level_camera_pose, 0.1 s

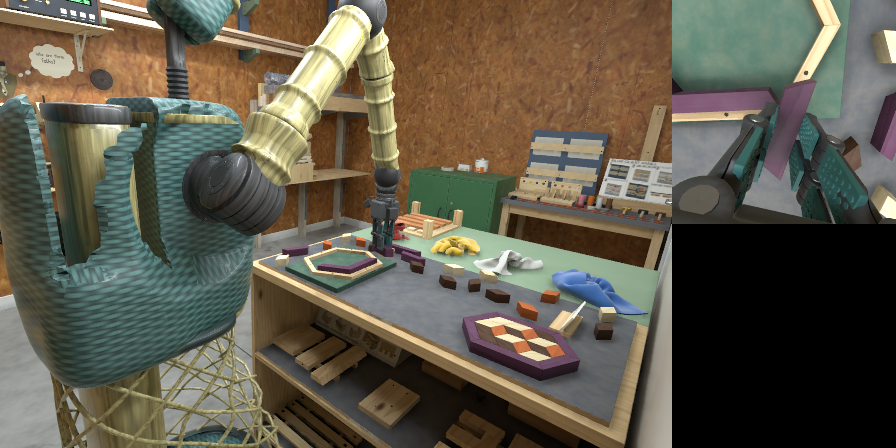R 173 393 1194, 0 100 -2, 88 1 48, 23. Base. Camera 508, 1 27 96, 100 -4 0
R543598549500600498588501548023 B500500500

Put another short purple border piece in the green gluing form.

R534599558500600499589501546013
